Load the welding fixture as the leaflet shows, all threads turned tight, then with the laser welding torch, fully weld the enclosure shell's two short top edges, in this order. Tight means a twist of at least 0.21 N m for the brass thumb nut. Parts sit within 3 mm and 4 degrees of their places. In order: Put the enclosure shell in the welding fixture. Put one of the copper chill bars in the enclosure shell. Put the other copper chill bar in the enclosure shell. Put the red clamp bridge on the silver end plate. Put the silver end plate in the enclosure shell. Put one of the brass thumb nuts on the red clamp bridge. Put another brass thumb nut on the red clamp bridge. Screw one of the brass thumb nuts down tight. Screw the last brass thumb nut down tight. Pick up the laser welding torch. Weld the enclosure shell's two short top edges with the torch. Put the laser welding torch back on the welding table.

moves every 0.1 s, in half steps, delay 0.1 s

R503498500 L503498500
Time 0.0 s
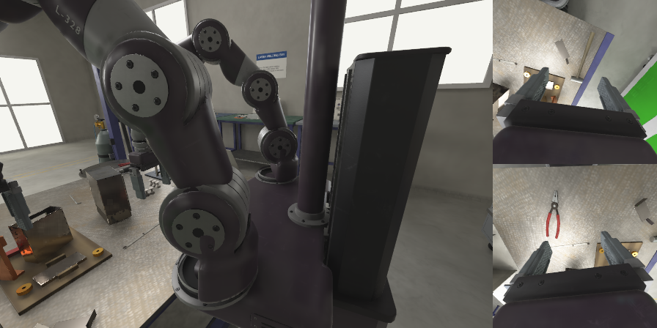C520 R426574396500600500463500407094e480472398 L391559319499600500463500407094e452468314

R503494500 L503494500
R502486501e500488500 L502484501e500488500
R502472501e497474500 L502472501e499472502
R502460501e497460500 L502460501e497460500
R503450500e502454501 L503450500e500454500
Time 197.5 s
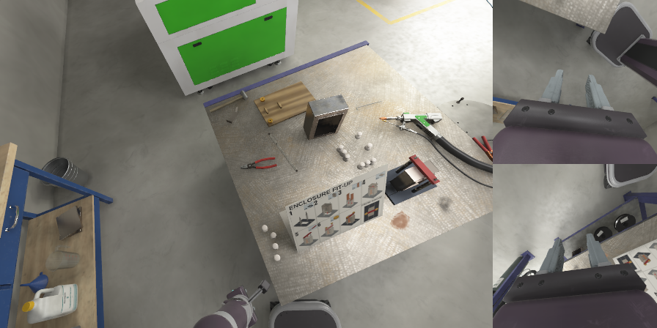C563 R673675207499600500400499503044e630567182 L474704221499600500547500412044e475577212

B502548483
B502555481
B503561479
B504566477
B504570475
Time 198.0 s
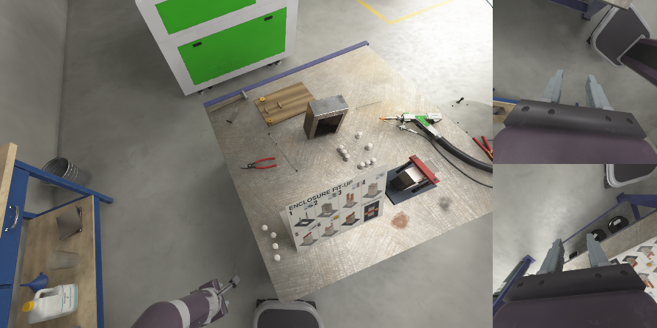C563 R648675197499600501401499510044e604567176 L451704226499600500541500409044e451577217

B504572475
B504573475
B504572475
B504569475
B503565477
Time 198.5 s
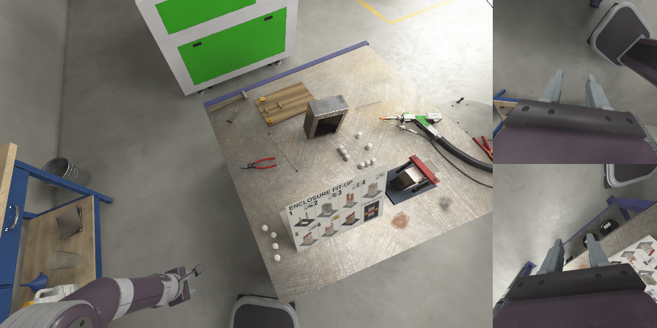C563 R615675189500600501402500519044e570568171 L421704235500600500532500405044e422577226

B503561479
B503555481
B502547483
B501539486
B501530489
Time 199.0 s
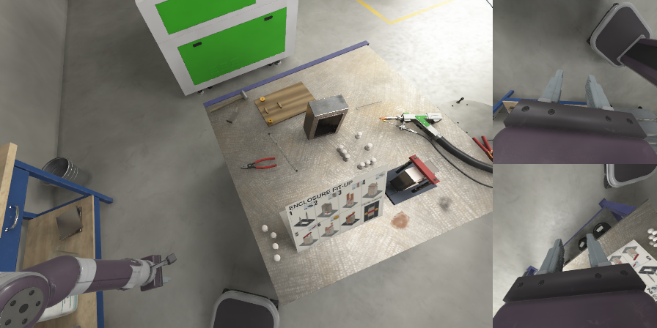C563 R591674184500600500403500526044e545568170 L401704243500600500526500403044e401577234

B501520493
B501510497
B502505499
B505506499
B509512499
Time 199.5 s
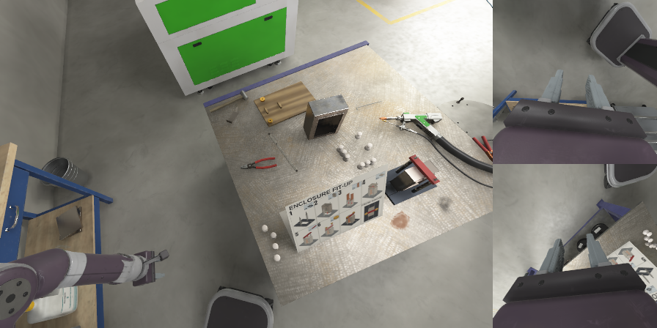C563 R586675184500600501404499527044e539568170 L397704245499600500524500403044e396577237

B513520499
R490494503500500498500 B517527499
B521533498
B526538498
B529543498
